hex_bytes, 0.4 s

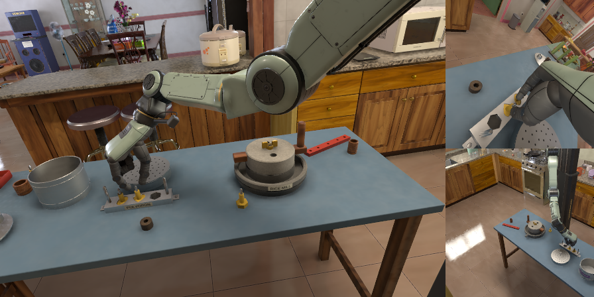R -276 407 573, -3 100 -2, -87 -3 -49, 9, tips 19 36 148, 21 75 150, 9 54 76, -14 52 68. Camera 479, -4 49 87, 100 9 0

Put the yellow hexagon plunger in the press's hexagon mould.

8E06F260F8107AC9ADE4E7FE7F180080180C7FF7F47FD88F8017D9879
